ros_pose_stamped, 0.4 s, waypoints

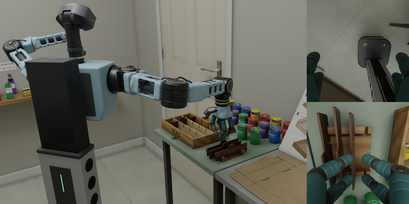R 213 -586 87, 1 1 -100, 66 75 2, 12, tips 19 -14 131, 19 14 131, -19 14 131, -19 -14 131. L 345 221 293, 0 0 -100, 0 -100 0, 112, tips 19 66 131, 19 -66 131, -19 -66 131, -19 66 131. Base. Camera -1005 -790 649, 87 37 -31, 37 -93 -7
right_pose: {position: {x: 0.2125, y: -0.5862, z: 0.0869}, orientation: {x: 0.351, y: 0.936, z: 0.007, w: 0.004}}
right_gripper: {position: 0.0124}
right_thumb: {thumb_x: 0.0188, thumb_y: -0.0143, thumb_z: 0.1312}
right_index: {index_x: 0.0186, index_y: 0.0142, index_z: 0.1308}
right_middle: {middle_x: -0.0186, middle_y: 0.0139, middle_z: 0.1308}
right_ring: {ring_x: -0.0186, ring_y: -0.0138, ring_z: 0.1310}
left_pose: {position: {x: 0.3453, y: 0.2214, z: 0.2932}, orientation: {x: -1.000, y: 0.000, z: 0.001, w: 0.000}}
left_gripper: {position: 0.1117}
left_thumb: {thumb_x: 0.0186, thumb_y: 0.0661, thumb_z: 0.1310}
left_index: {index_x: 0.0186, index_y: -0.0661, index_z: 0.1310}
left_middle: {middle_x: -0.0186, middle_y: -0.0661, middle_z: 0.1310}
left_ring: {ring_x: -0.0186, ring_y: 0.0661, ring_z: 0.1310}
base: {forward: 0.0000, left: 0.0000, turn_left: 0.000}

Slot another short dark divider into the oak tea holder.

right_pose: {position: {x: 0.2055, y: -0.5956, z: 0.0501}, orientation: {x: 0.346, y: 0.938, z: 0.004, w: 0.001}}
right_gripper: {position: 0.0126}
right_thumb: {thumb_x: 0.0188, thumb_y: -0.0147, thumb_z: 0.1313}
right_index: {index_x: 0.0186, index_y: 0.0149, index_z: 0.1310}
right_middle: {middle_x: -0.0186, middle_y: 0.0145, middle_z: 0.1310}
right_ring: {ring_x: -0.0186, ring_y: -0.0136, ring_z: 0.1310}
left_pose: {position: {x: 0.3457, y: 0.2215, z: 0.2929}, orientation: {x: -1.000, y: 0.000, z: 0.001, w: 0.000}}
